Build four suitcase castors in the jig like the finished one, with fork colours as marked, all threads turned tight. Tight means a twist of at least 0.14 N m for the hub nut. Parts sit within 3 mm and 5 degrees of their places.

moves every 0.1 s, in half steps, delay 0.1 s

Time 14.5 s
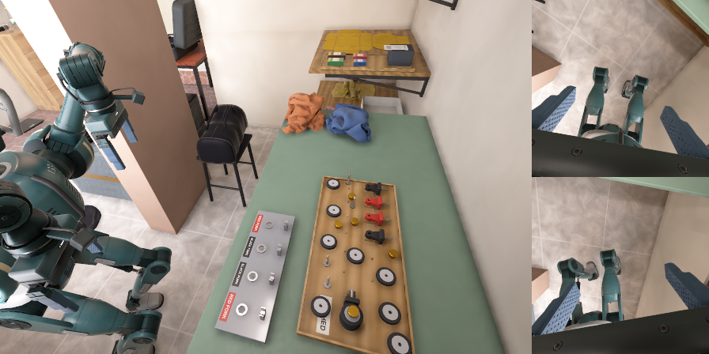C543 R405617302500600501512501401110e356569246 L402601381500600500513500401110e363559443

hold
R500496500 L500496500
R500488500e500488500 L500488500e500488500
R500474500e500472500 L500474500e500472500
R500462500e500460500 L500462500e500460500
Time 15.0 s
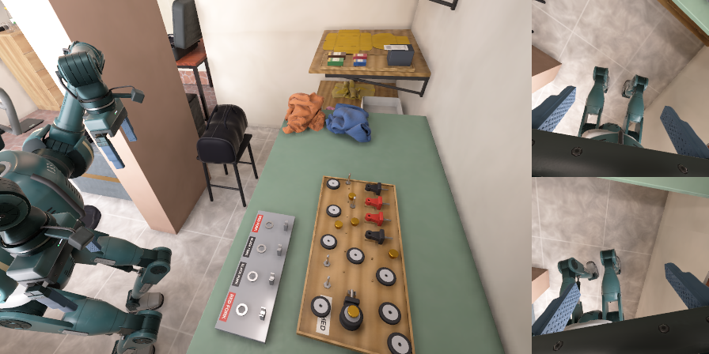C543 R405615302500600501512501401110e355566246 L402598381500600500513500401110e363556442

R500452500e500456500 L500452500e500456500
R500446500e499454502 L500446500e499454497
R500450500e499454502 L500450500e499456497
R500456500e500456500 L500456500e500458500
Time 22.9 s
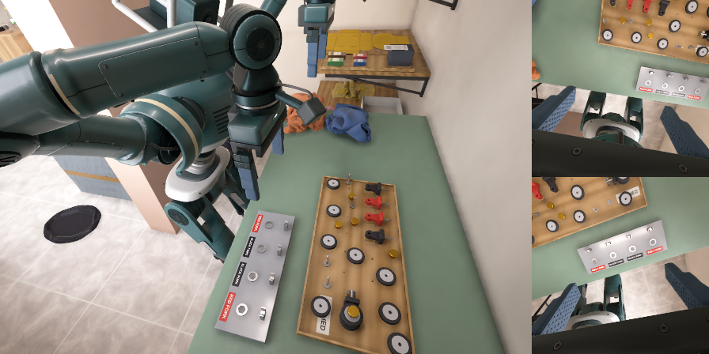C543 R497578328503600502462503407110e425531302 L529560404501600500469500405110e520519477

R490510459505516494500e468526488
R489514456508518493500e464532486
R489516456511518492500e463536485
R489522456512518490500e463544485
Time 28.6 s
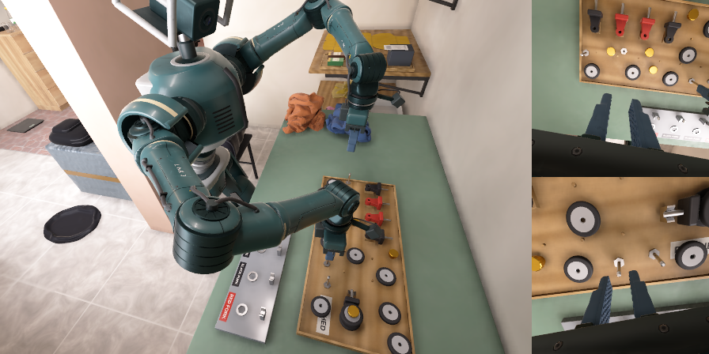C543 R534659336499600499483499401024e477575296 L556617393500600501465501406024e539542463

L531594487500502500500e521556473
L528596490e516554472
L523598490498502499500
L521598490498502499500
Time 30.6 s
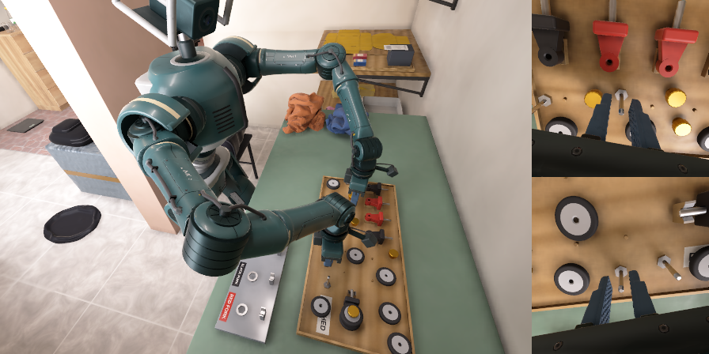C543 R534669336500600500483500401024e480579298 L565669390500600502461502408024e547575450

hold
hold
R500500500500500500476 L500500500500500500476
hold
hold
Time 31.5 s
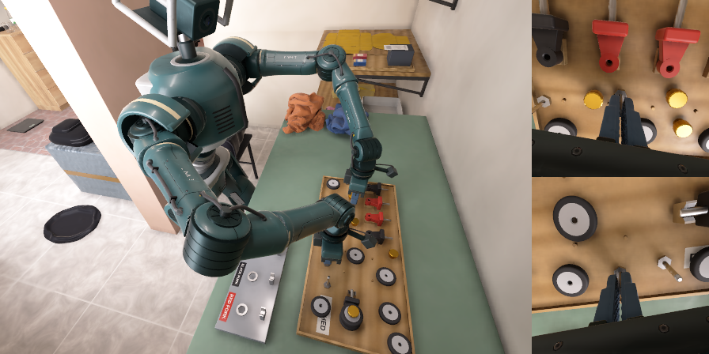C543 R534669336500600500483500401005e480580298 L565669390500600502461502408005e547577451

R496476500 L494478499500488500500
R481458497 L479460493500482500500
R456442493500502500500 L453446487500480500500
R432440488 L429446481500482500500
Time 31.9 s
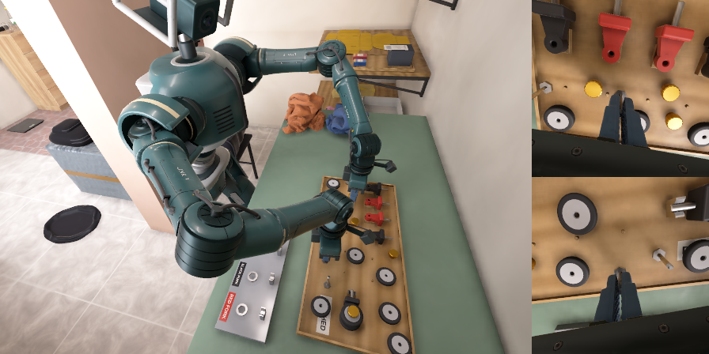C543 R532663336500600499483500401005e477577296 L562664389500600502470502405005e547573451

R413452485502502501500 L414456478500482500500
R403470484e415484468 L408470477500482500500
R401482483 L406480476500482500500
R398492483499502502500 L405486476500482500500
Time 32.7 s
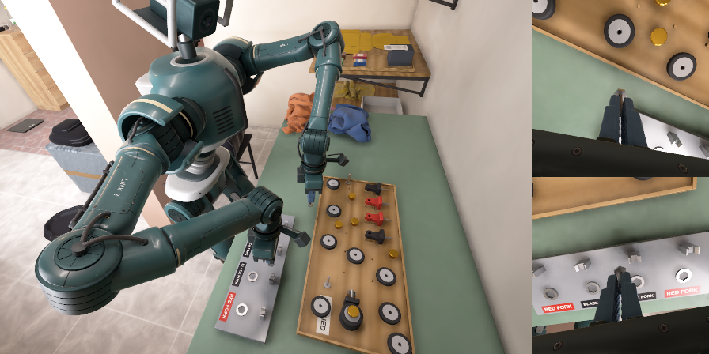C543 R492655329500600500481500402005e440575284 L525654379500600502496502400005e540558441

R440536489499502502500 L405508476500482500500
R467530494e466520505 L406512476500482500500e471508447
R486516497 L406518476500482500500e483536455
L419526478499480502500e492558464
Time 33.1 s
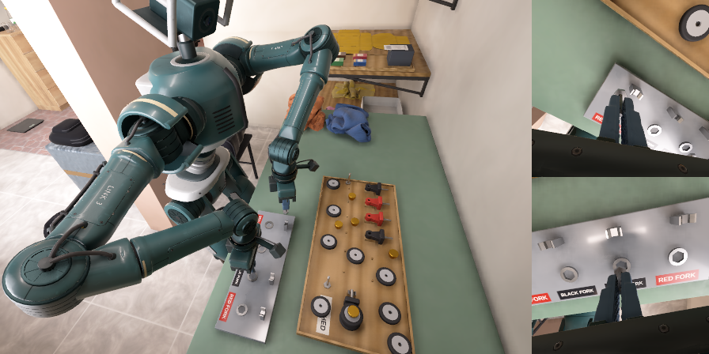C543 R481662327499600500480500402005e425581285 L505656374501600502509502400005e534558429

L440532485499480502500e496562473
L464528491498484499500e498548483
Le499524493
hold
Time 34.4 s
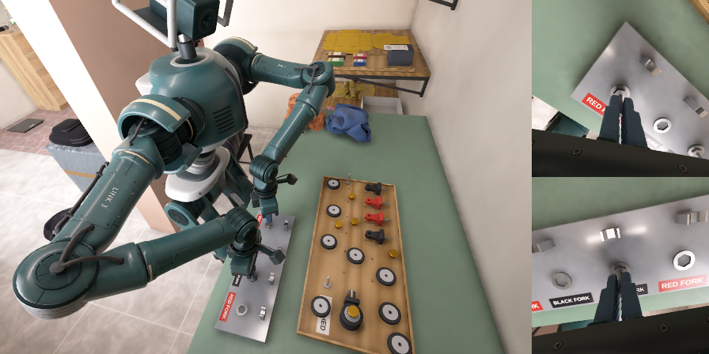C543 R481667327499600500479500402005e427582285 L494667371500600501520500402005e534579424

hold
hold
R500502500500500500515 L502502501500500500515
hold
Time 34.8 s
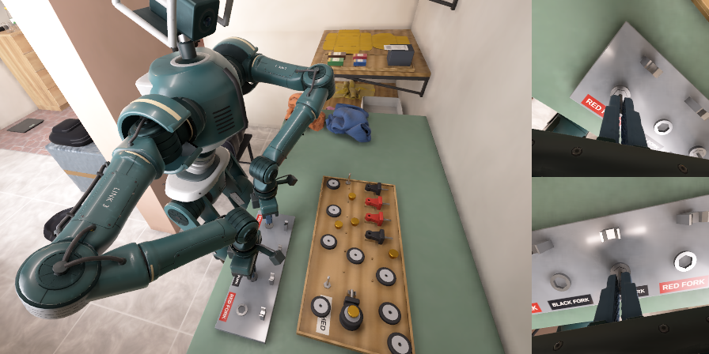C543 R481668327499600499479499402005e427582285 L494668371500600500521500402005e534580424

hold
hold
R500488500500502500500 L500488500500504500500
R500468500500506500500 L501468498500510500500
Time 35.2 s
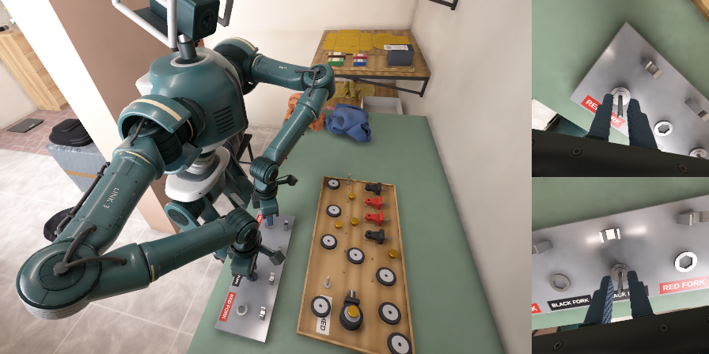C543 R481668327499600499479499402020e427582285 L494668371500600501521500402020e534580424

R511446497500510500540 L514450494500516500540
R529430492500510500540 L536440487500518500540
R556434484500510500540 L561444478500518500540
R584454476500512500500 L580460472500518500533
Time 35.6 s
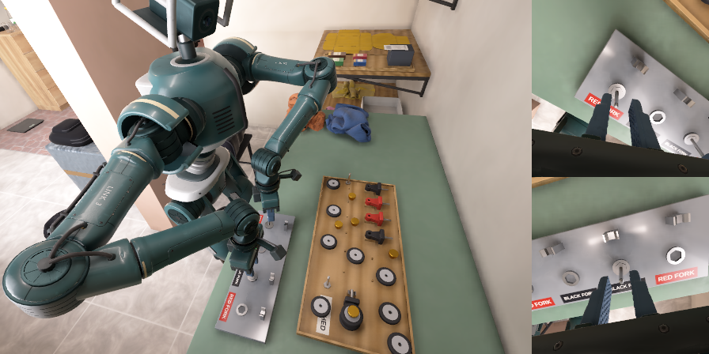C543 R484658326500600499473499404030e425581285 L497659370501600500511500401028e536575427

R603476470500512500500 L589480467500518500500
R609488468500510500500 L592494466500518500500
R609494468500510500500 L591504468500520500500
R609498468500510500500e587488511 L591512468500520500500
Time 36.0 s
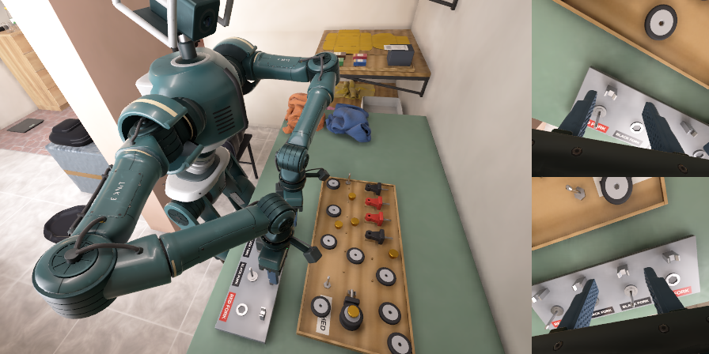C543 R503651321499600500466499406060e440578284 L514653364500600501498501400061e538575430

R609502468500512500500e590492517 L589522467500518500500
R610504467498512499500e584498521 L586534468500518500500
R609508468499510497500e583500527 L569544475499518497500
R609512468499510497500 L544550484499520497500
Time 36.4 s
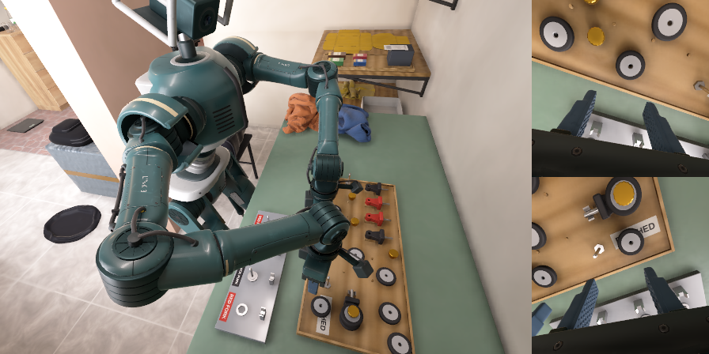C543 R526651314499600500458499409060e458576287 L533657357499600501485501401061e537581428

R609514468498510499500 L522538491498516499500
R606520469500512500500 L509518496
R601528469500512500500
R597534469498510499500
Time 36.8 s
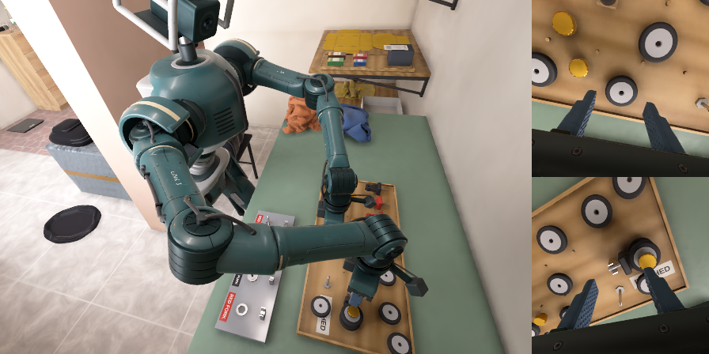C543 R551655307499600501450500413060e481581299 L539665355500600501475501403061e535588426

R583540475498510499500
R558544483498510499500
R533540488499510497500 L500500500
R513524493
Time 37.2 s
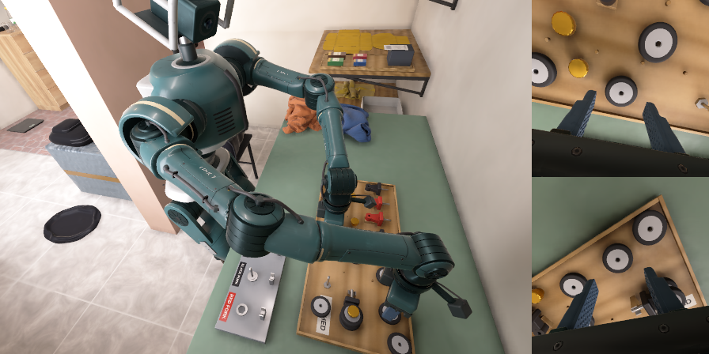C543 R566662304499600501444500417060e495589312 L539665355500600501475501403061e535587426

hold
hold
hold
R498520499497500501500 L499518497
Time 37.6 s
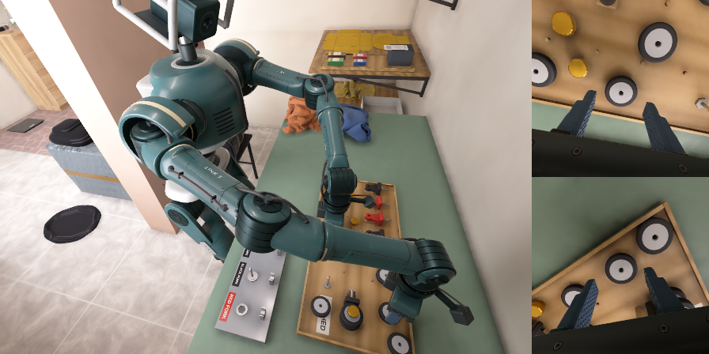C543 R567664303500600500443500418060e495590312 L539665355500600501475501403061e535587426

R497538501 L499536497501500498500
R497550501 L498548499
R498546499 L498544499
R500532500 L500530500
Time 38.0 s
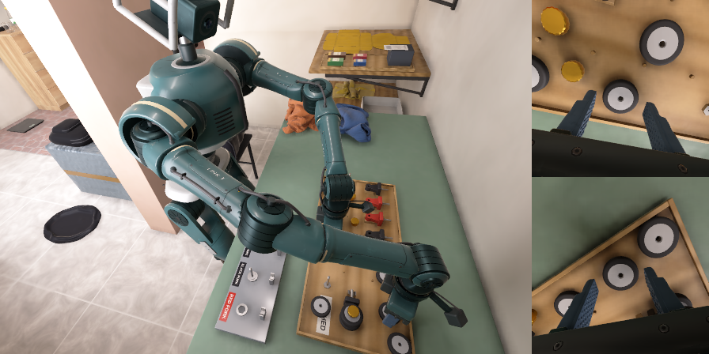C543 R567670303499600499443499418060e496593314 L539671355501600502475502403061e533591424

R502516501 L500514500
L500504500
hold
R500500500500500500475 L500500500500500500474
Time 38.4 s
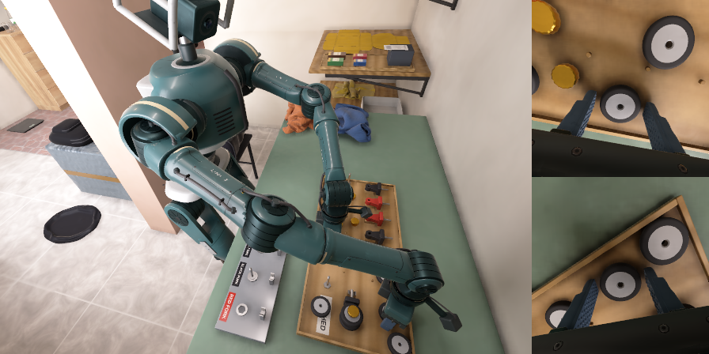C543 R567675303499600499443499418060e497596316 L539675355501600501475502403061e532594424

hold
hold
hold
hold
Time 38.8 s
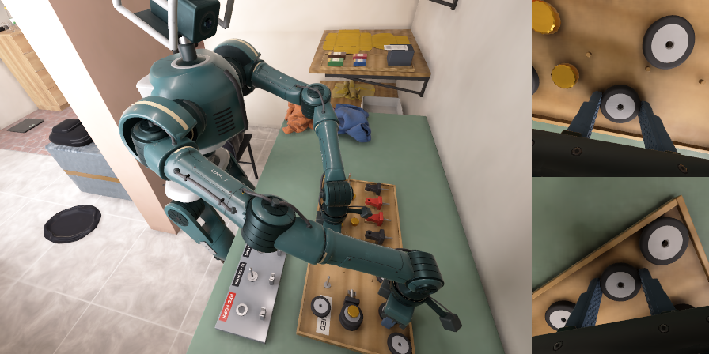C543 R567675303499600499443499418048e497596316 L539675355501600501475502403048e532594424

hold
R500496500 L500498500
R500484500 L498484499
R498466499 L493468501
R493438501 L478446507
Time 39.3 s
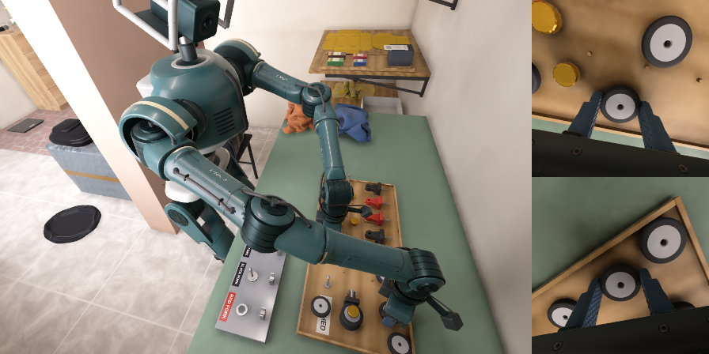C543 R567673303499600499443499418048e496596315 L539673355501600501475501403047e533593424

R485420503 L463432515
R458428512 L449436521
R431452521 L441452523
R410470526 L431464525
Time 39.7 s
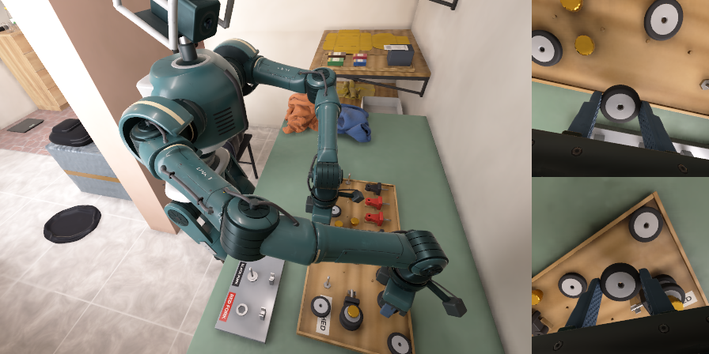C543 R561659305500600499443499418048e490586306 L531661358501600501475501403047e536584427

R399478529 L422470529
R391484532e412472448 L414480532
R389490533 L411488533
R390494531 L414494532
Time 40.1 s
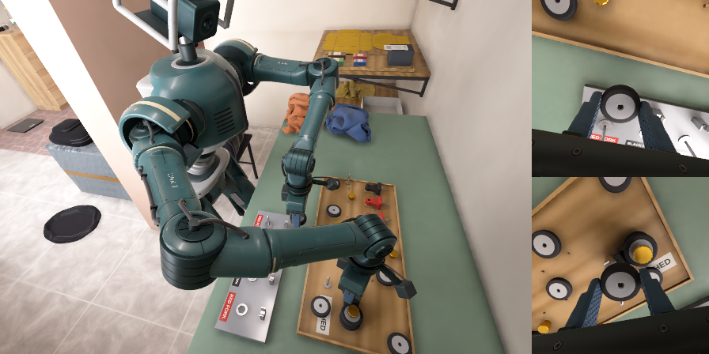C543 R540655310500600498443499418048e472579293 L514656364501600501475501403047e538578430

R390496531 L414500532
R389498533 L422508529
R389500533 L436514523
R390502531 L460514516
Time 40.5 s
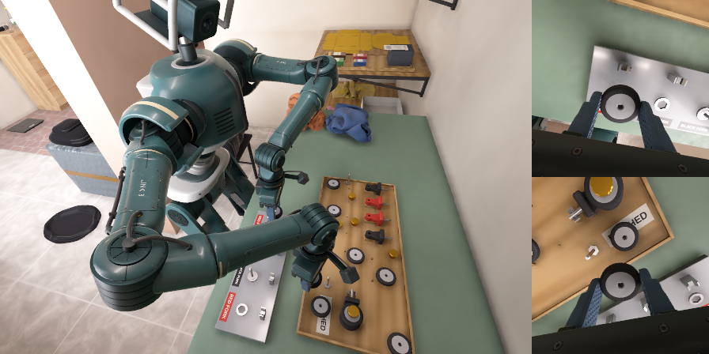C543 R517654317500600499443499418048e454578286 L497656370501600501475501403047e536576428

R391504532e414504492 L483506507
R391506532e418508494 Le496492495
R391508532e411514502
R405512527 L501500498
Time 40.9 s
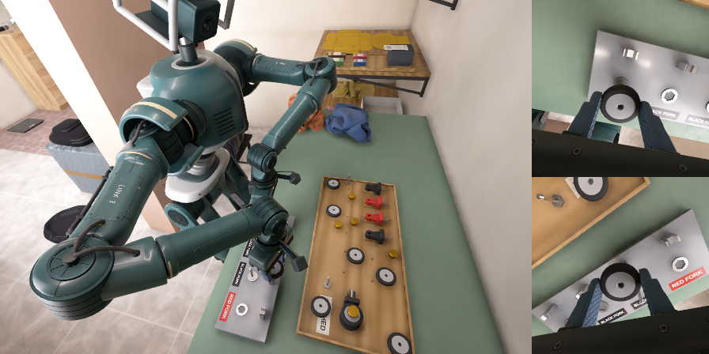C543 R494655323500600499443499418048e435580284 L494657371501600501475501403047e535576426

R426516521
R458512512
R481506506
hold
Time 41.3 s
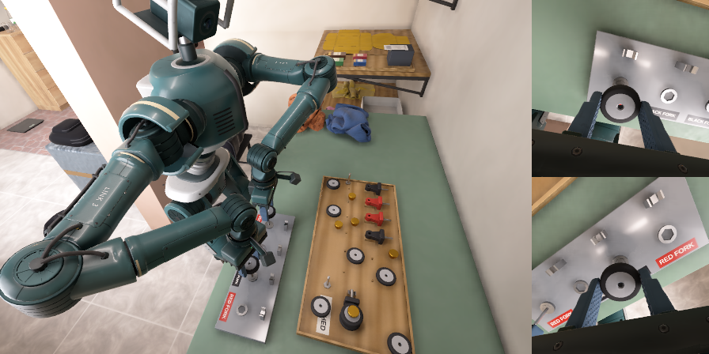C543 R481657327500600499443499418048e422582285 L494657371501600501475501403047e535576426

hold
L500502500
R502510501 L500510500
R500520500 L500518500
R500522500 L500522500
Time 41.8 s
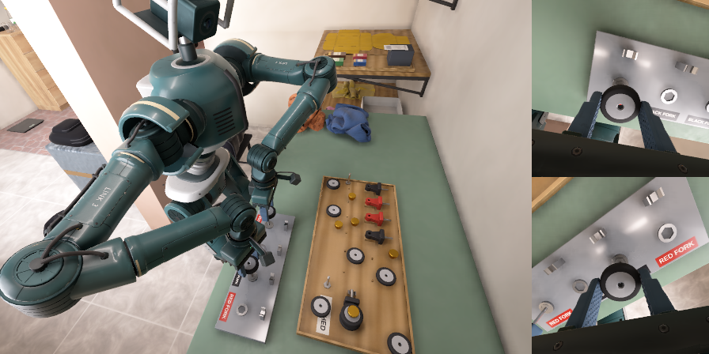C543 R481658327500600499443499418048e422582285 L494658371501600501475501403047e535576426

R500522500 L500522500
R500528500 L498528499
R500536500 L500536500
R500542500 L500544500
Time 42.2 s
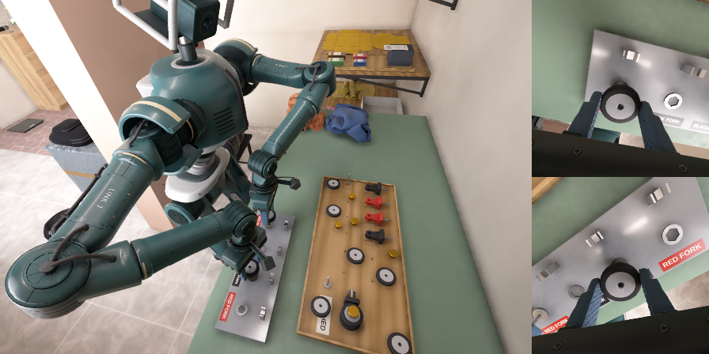C543 R481663327500600499443499418048e424583285 L494663371501600501475501403047e535579425

R500544500 L500544500
R500534500 L500534500
R500518500 L500518500
R500506500 L500506500
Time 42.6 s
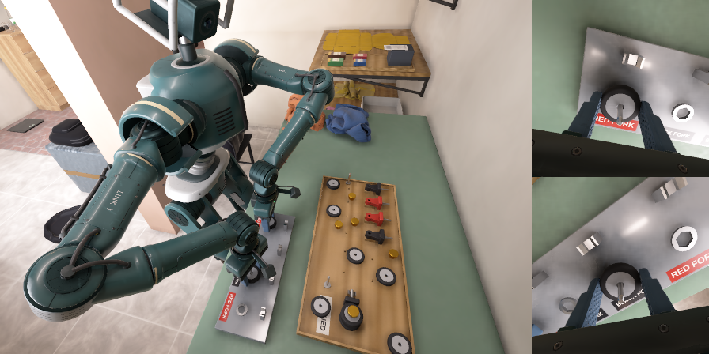C543 R481672327500600499443499418048e429585285 L494672371501600501475501403047e534584424

L500502500
hold
hold
R500500500500500500510 L500502500500500500510
hold
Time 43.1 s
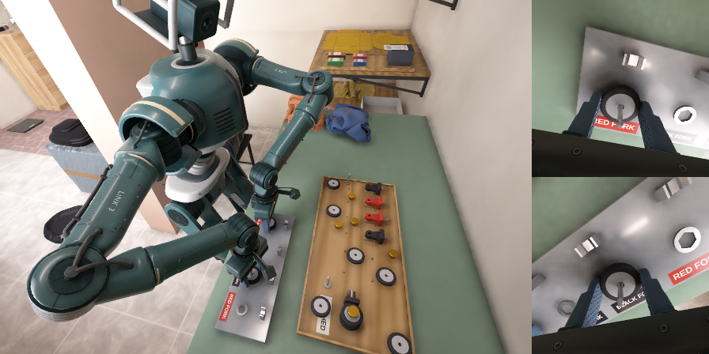C543 R481673327500600499443499418048e429585285 L494672371501600501475501403047e534584424

hold
hold
R500488500 L500488500
R500468500 L500468500
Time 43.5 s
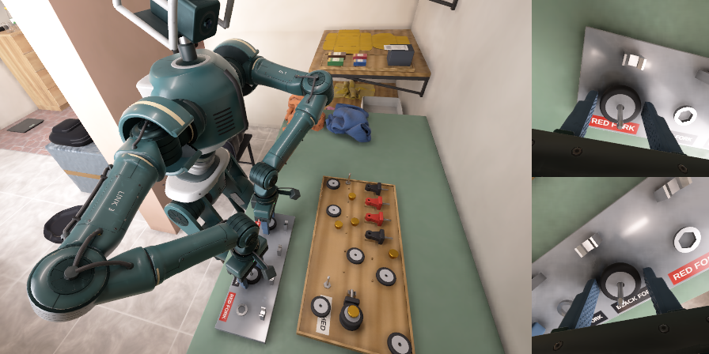C543 R481672327500600499443499418058e429585285 L494673371501600501475501403057e534584424

R508444497500496500500 L504442502
R522426496500492500500 L510418503
R547426495500488500466 L536420505500500500487
R576446492499486502500 L571446512
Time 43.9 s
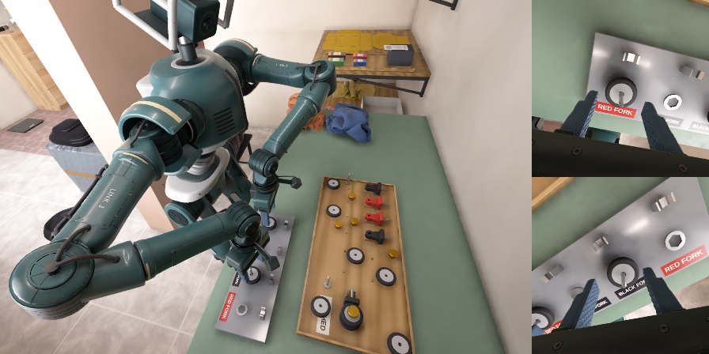C543 R484660326500600499446499416058e425583285 L495659371501600501475501403057e535578426

R596468489501486503500 L596474518
R603482488502486501500 L605486518
R603492488501486498500 L605492518
R603500488498488499500e590490513 L605496518
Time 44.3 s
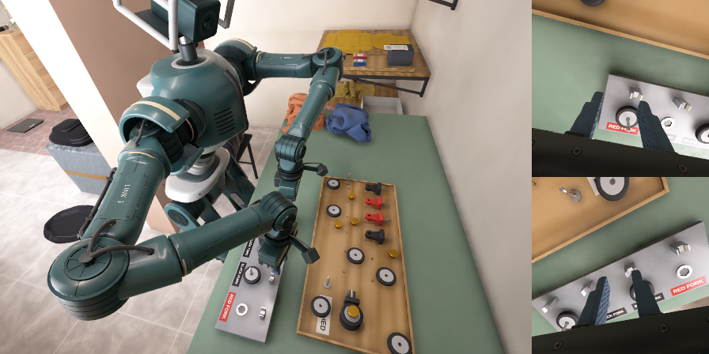C543 R504653324499600499455499411025e440580284 L514653375501600501475501403044e542574437

R605508489500488500500e592492518 L607500519
R606514487500486500500 L607500519
R589522490501486498500 L605502518
R565528491499486497500 L604506517
